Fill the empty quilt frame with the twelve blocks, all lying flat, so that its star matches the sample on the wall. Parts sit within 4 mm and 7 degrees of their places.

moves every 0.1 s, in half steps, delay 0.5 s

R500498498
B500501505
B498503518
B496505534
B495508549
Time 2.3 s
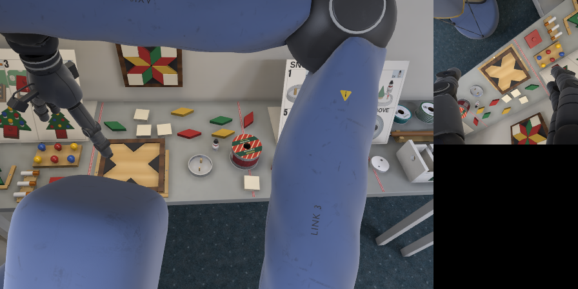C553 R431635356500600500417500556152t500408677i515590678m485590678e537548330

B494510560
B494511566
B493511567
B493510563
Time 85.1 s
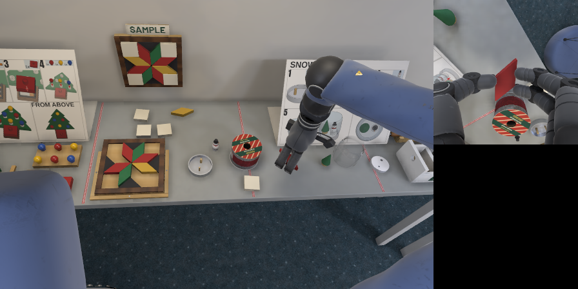C553 R562692380500600501442501418027t500474658i515523661m485523660e631577302

R389500487500504502500e445490562
R390500489e441492563
R390498489500502502500e437492561
R390498489500502502500e432492560
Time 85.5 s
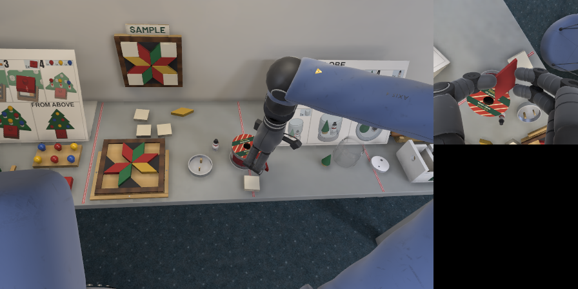C553 R542691378501600501441501419027t500474658i515523661m485523660e620572315

R389500487498502502500e430494561
R392498489498502502500e428496559
R390498489500504502500e423496556
R390500489e421498552
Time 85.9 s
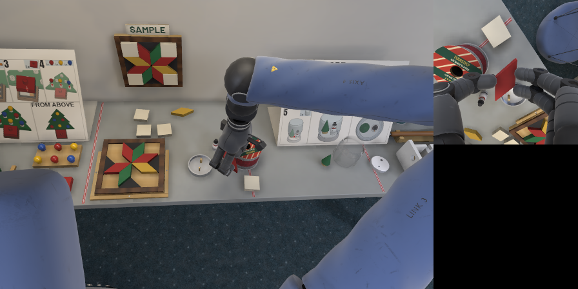C553 R519692376501600501439501421027t500474658i515523661m485523660e605568330

R392500489500502502500e418500551
R394502488500502502500e416504549
R394510488500502502500e412508548
R400518489500502502500
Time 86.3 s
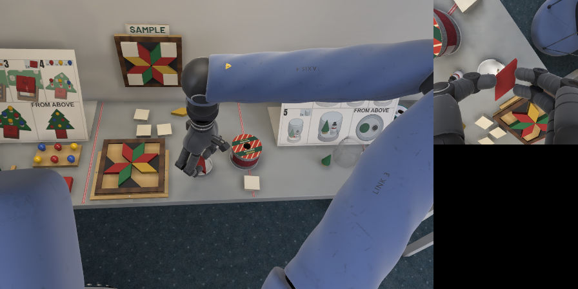C553 R495692374501600500438500422027t500474658i515523661m485523660e587565343

R414524488
R433532493500502502500
R454536495
R473534495
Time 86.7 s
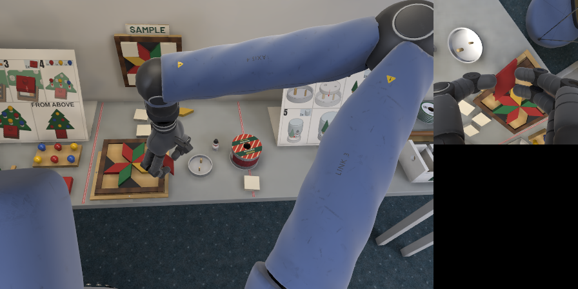C553 R472693372501600500436501423027t500474658i515523661m485523660e567565354

R487526496
R495512497
R498502498
hold
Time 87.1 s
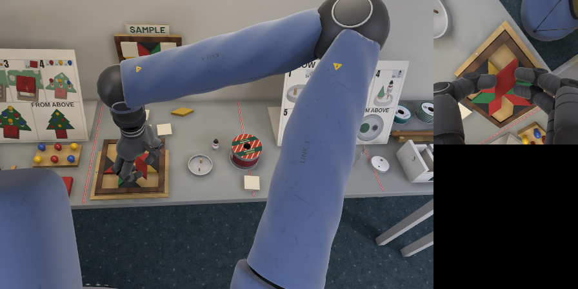C553 R455699371500600500435500424027t500474658i515523661m485523660e553570362

hold
R498500498
R498504498e498500500
R498508500500502500500
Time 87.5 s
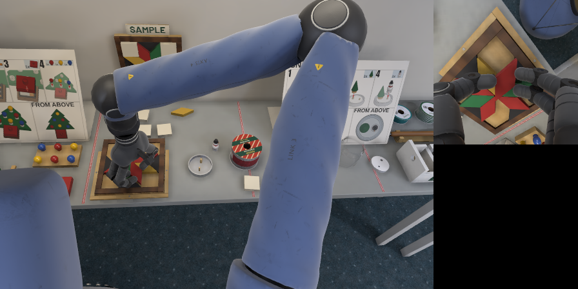C553 R453704370500600500435500424027t500474658i515523661m485523660e551573364

R498508500
R498510498
R496508501
R494506503
R495504505
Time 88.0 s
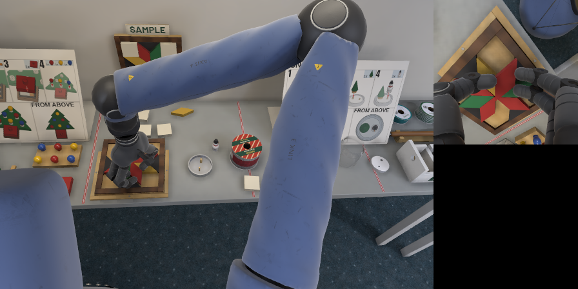C553 R453705370500600500435500424027t500474658i515523661m485523660e551573364

R495504505
R496502503
R498502498t500505499i500496498m500496499
Rt500502499i500498499m500498499
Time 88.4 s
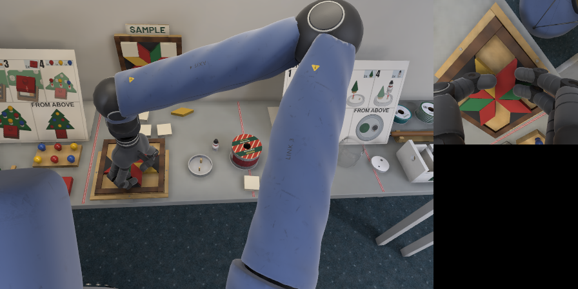C553 R452707371500600500434500425027t500474658i515523661m485523660e550574365

Rt500499500i500501500m500501500
Rt500498499i500502500m500502500
Rt500497500i500503500m500503500
Rt500498500i500503500m500503500
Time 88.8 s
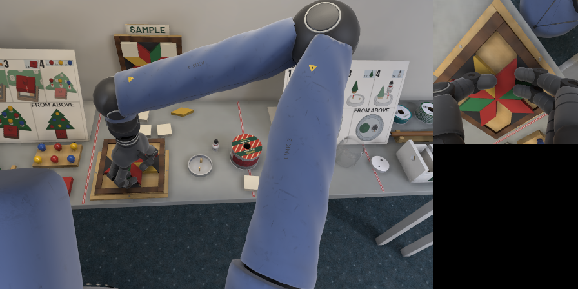C553 R452708372500600500434500425027t500474659i515523661m485523660e550575366

hold
hold
Rt500501500
hold
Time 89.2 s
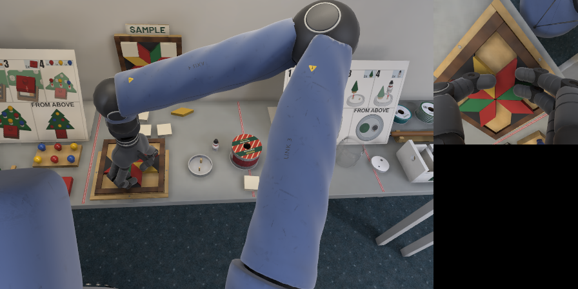C553 R452708372499600500434500425032t500471658i515526661m485526660e550575366

hold
R498482500
R501466506502500502500t500504500i500496499m500496499
R508456519505502505500t500502500i500498499m500498499
R516456538508506509500t500502500i500497500m500497500
R524460561508510509500i500499500m500499500e557490477
R532470579508512509500t500502499i500497499m500498499e557498479
R534478591510512508500t500499500i500499500m500499500e556508483
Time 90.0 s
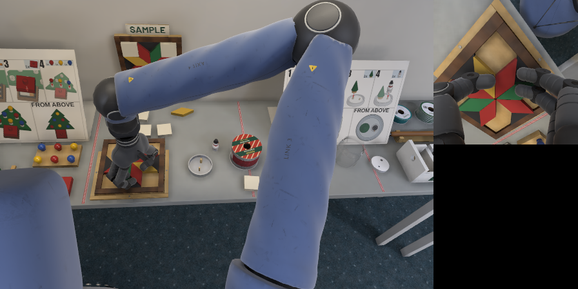C553 R452705372499600501434500425030t500473658i515526660m485526660e551573365

R539486596510514508500t500502499i500498499m500498499e555518487
R540492598510514508500t500501500i500499500m500500501e549522492
R538496599512514508500t500503499i500498499m500498499e544524495
R538498599512514508500t500500501i500501501m500500501e538526497
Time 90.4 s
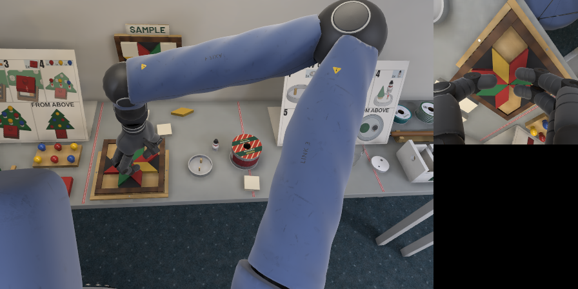C553 R458697385493600507430500429026t500475658i515523660m485524660e562571360

R538500599514514508500e536526497
R540498598514514508500e532526498
R537498597511514506500e525526501
R536498591509514504500e511524506
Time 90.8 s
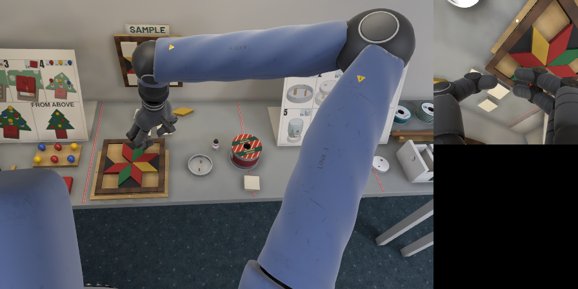C553 R465695404488598513424499435023t500476658i515522659m485523660e572575358

R531498584504512501500e500518508
R524498571502510500500
R519498555502510500500
R514496540
